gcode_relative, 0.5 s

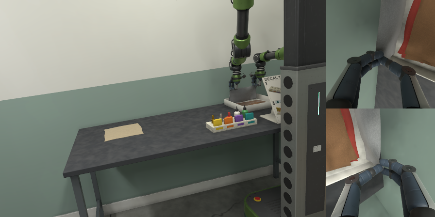R 626 -186 935, 60 -1 -80, 80 -1 60, 0, tips 0 -4 141, 12 6 144, -12 7 144. L 629 18 935, 60 -1 -80, -80 1 -60, 0, tips 0 3 141, 12 -2 142, -12 -7 144. Base. Camera -1131 970 1331, 95 -20 -25, -23 -96 -12

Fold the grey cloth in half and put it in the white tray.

T1 G91 G1 X-23.8 Y0.2 Z-25.9 A0.4 B1.9 C0.0 S0.0
T2 G91 G1 X-24.5 Y-0.3 Z-25.6 A0.0 B2.1 C-0.1 S0.0
